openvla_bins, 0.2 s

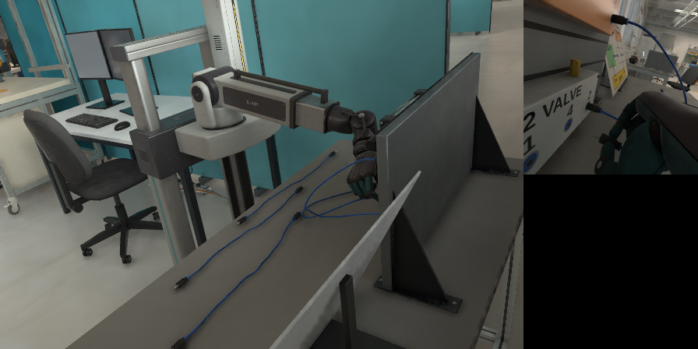R 292 69 1030, 36 93 -9, -62 17 -77, 0, tips 19 36 105, 19 58 105, 7 32 71, -8 29 64, -17 30 57. Base. Camera 592, -15 -90 -42

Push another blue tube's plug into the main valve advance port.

127 129 128 128 128 128 0 128 128 128 128 128 128 128 128 129 127 128 129 128 128 129 128 128 128
